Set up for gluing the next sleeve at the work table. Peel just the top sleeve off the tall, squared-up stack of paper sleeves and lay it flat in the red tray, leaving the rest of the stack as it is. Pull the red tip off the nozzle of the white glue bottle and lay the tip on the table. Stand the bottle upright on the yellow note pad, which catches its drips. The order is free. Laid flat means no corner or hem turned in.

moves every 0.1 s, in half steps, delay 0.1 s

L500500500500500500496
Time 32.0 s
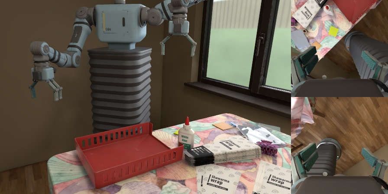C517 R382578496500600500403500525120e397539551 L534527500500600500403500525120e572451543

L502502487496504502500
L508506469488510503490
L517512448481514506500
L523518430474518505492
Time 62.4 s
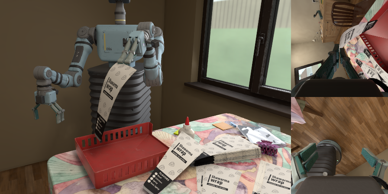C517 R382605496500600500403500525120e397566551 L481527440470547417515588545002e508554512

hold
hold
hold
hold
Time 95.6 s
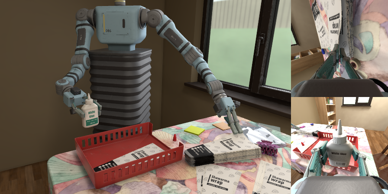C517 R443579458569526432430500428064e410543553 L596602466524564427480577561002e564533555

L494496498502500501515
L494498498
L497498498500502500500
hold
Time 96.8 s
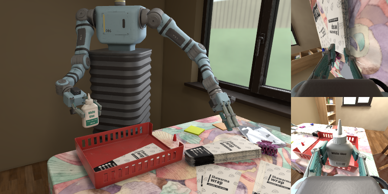C517 R443579458569526433430500428064e410543553 L592596472524565428481576561027e569528563

L488444516
L491468508
L496490502
hold
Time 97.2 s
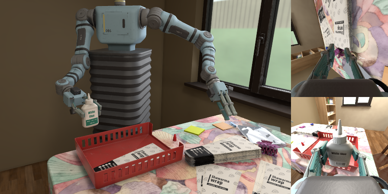C517 R443579458569526432430500428064e410543553 L589586475524564427481576561030e579512564

hold
hold
hold
L520496493501492496503
L544498485502484491506
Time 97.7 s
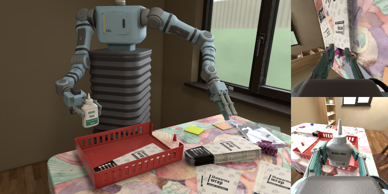C517 R443579458569526432430500428064e410543553 L589586475524565427480576561030e579512564

L554504481508476489500
L555514484514472491504
L534528485523476500500
L505540486528482509500
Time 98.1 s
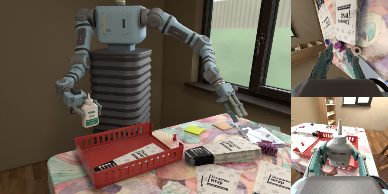C517 R443579458569526432430500429064e410543553 L601588471540568438474573563040e573522558

L472544484527492518503
L450542480525502524505
L442536477519508524500
L447530478514508521500
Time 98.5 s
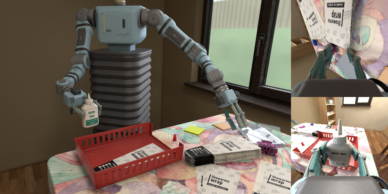C517 R443579458569526432430500429064e410543553 L595597467532583454463555575045e564530548

L458532479508508516500
L473534482504506511500
L488532489
L499524494
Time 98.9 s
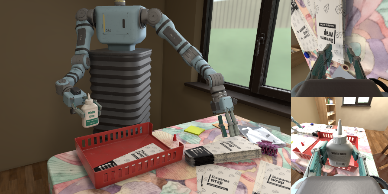C517 R443579458569526432430500429064e410543553 L587605463520589458462546580045e557533540

L501514498
hold
hold
hold
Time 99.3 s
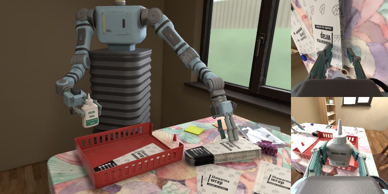C517 R443579458569526433430500428064e410543553 L587607462521588458462547580045e556533539

hold
L500502500
L500504500
L500504500
L500504500
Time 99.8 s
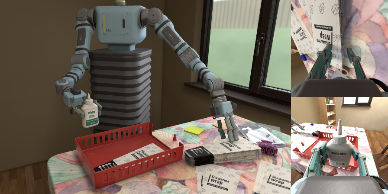C517 R443579458569526432430500428064e410543553 L587608462521588458462547580045e555533538

hold
L499502502
hold
L500502500
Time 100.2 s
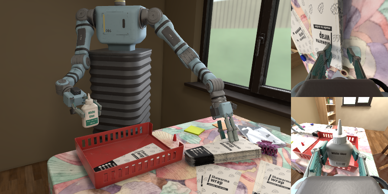C517 R443579458569526433430500428064e410543553 L587608462521588458462547580045e555533538

L500502500
L499498502
hold
hold
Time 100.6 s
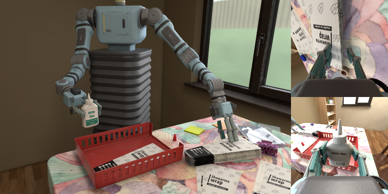C517 R443579458569526433430500428064e410543553 L587608463521588458462547580045e555533538

L500500500
hold
L500500500
hold
L499500504500498500500
L496500509500496500500
L497498510500496500500
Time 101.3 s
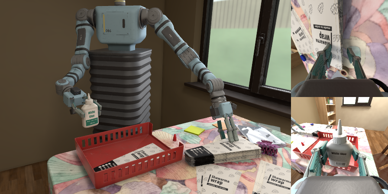C517 R443579458569526433430500428064e410543553 L587609463521588458461547579045e555534539

L497500510500496500500
L497500510500496500500
L496500509
hold
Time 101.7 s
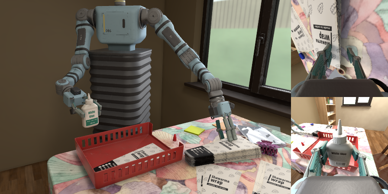C517 R443579458569526433430500428064e410543553 L586609465523588459459547578045e556534542

hold
hold
L502480501
L497460500502498501500
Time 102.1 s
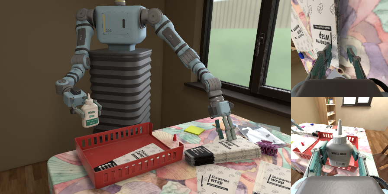C517 R443579458569526433430500428064e410543553 L586607465523588459459547578045e557534543

L480448497502492507500
L458450493502486514500
L434466485503480520500
L418484479505474524503
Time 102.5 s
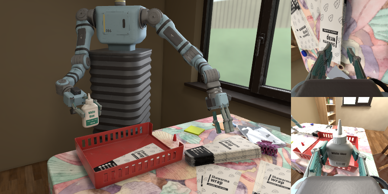C517 R443579458569526432430500428064e410543553 L581598465520590461451544575045e561532545

L408488473506470525500
L403484472506470525500
L399476472508470526500
L399468474509470524500
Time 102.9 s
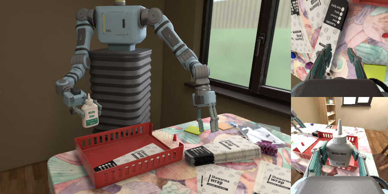C517 R443579458569526432430500428064e410543553 L559595458511595470427528562048e551536536

L396460475508468523500
L398456476509468522500
L397452478510468520500
L398452479510470520503
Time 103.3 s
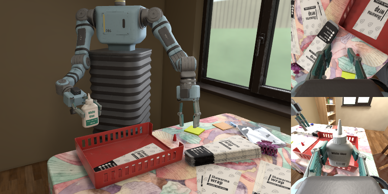C517 R443579458569526432430500428064e410543553 L538586454503597477411513544048e539536526

L396452479511468518500
L396452482512468517500
L394450485511468516500
L397454488512470514500
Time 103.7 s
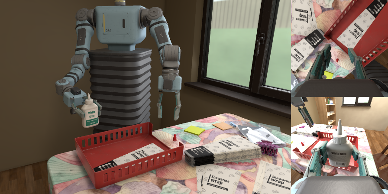C517 R443579458569526432430500428064e410543553 L516575450496599484402499522051e524533517

L396456489512472511500
L395458494512474511500
L392460497511474508503
L393462500511476506500
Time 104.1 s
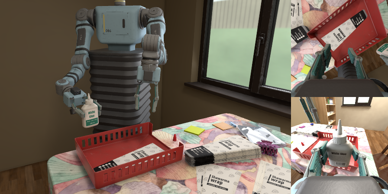C517 R443579458569526432430500428064e410543553 L493567448491599492400491501052e508526510

L394464505510480503500
L390464510510480503500
L392464514508482499500
L396462519507484498500
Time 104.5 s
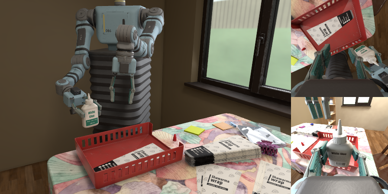C517 R443579458569526432430500428064e410543553 L474560449492600497401491487054e496520507

L399460524506486495500
L404460528503486492503
L412474531500488493500
L423494530500492493500
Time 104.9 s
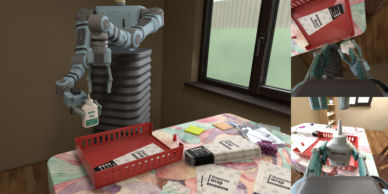C517 R443579458569526432430500428064e410543553 L450552456498600500403498475057e477507509

L451516518
L476528509
L492522501499500502500
L498510499
